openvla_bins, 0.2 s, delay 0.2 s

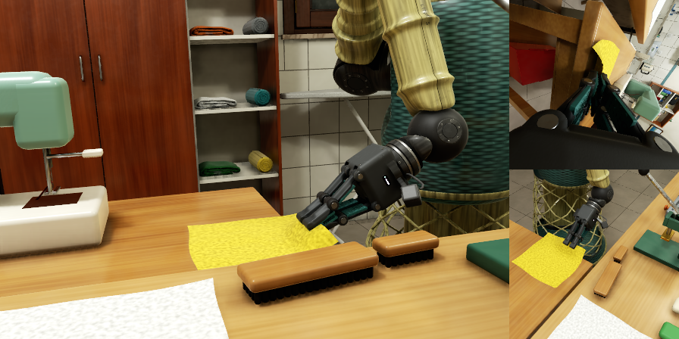R 88 76 676, -82 56 -8, -52 -80 -30, 2. Camera 1014, -4 -98 -21

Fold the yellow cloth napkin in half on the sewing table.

118 122 125 135 134 100 0
